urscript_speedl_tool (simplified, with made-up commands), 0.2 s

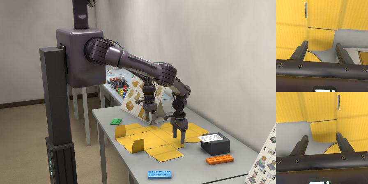R 198 766 1756, -3 100 6, -44 -6 90, 70. L 53 767 2049, 3 100 -6, -44 6 90, 70. Base. Camera 813, -1 27 96, 100 4 0

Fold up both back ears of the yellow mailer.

right: speedl(in_tool([0.006, -0.004, 0.094, 0.00, 0.00, 0.00]), a=5)
right: rq_move(93)
left: speedl(in_tool([0.009, 0.014, 0.089, -0.01, 0.02, 0.00]), a=5)
left: rq_move(94)
set_base([0.000, 0.000, 0.00])
